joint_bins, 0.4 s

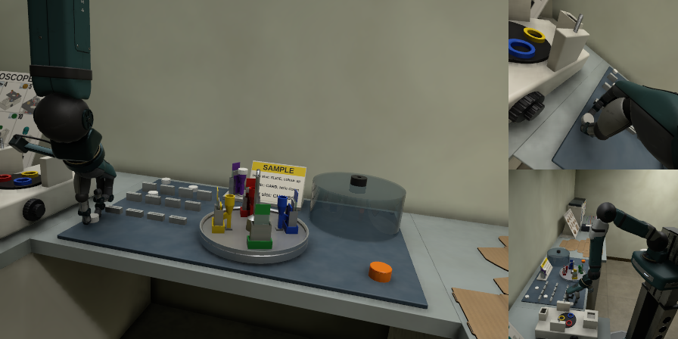R joints 9 61 122 -40 12, 509 -45 23, 3 12 -99, 95 -31 0, 9, tips 15 29 125, 15 62 125, 6 44 69. Torso joints 827. Base. Camera -186 -270 313, 96 -12 -26, -10 -99 7

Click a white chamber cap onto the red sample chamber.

129 116 136 132 129 0 128 128 128 128 128 128 128 128 126 128 128 128 128
